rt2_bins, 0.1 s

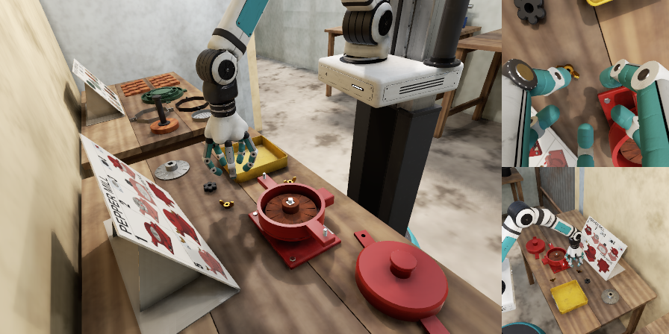R 576 200 126, 1 -1 -100, -43 90 -1, 56, tips 0 -36 147, 34 -11 147, 21 29 146, -21 29 146, -34 -11 147. Camera 675 816 517, -20 -82 -54, -95 30 -10

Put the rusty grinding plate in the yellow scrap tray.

0 119 142 131 128 128 114 165 128 128 128 128 128 128 128 128 128 128 128 128 128 128 128
